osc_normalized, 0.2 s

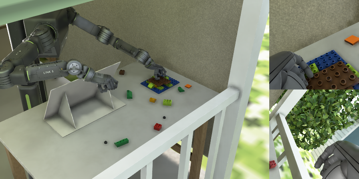R 415 -442 275, 34 0 -94, 94 0 34, 15, tips 14 20 91, 14 59 91, 5 37 62, -8 34 55, -17 33 50. L 684 75 30, 25 -28 -93, -73 -69 1, 18, tips 15 -18 89, 14 -61 91, 6 -37 62, -8 -34 55, -18 -33 50. Base. Camera 546 -1660 1077, -1 84 -55, 100 2 0

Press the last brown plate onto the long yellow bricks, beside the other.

[-0.006, 0.000, 0.003, 0.000, -0.004, 0.000, 0.62, 0.000, 0.000, 0.000, 0.000, 0.000, 0.000, 0.000, 0.000, 0.000, 0.000, 0.000, 0.000, 0.000, 0.000, 0.000, -0.005, -0.001, -0.027, 0.000, 0.000, 0.000, 0.53, 0.000, 0.000, 0.000, 0.000, 0.000, 0.000, 0.000, 0.000, 0.000, 0.000, 0.000, 0.000, 0.000, 0.000, 0.000, 0.000, 0.000, 0.000]
